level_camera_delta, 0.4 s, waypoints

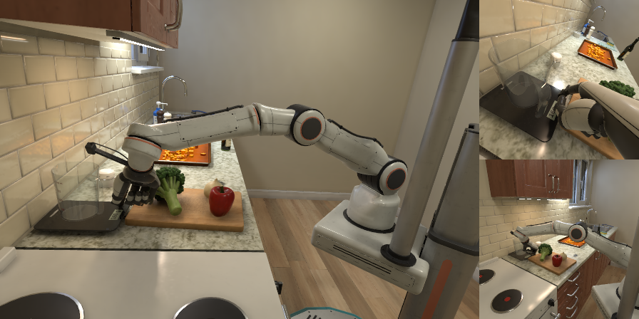R -311 446 724, -25 96 -16, -15 12 98, 0, tips 46 111 134, 41 157 172, 7 57 91, -14 53 84, -31 54 78. Camera 483, 3 32 95, 100 -9 0

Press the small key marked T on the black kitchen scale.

R500500500499500500500t500500500i499499500m500500499r500500500l500500500
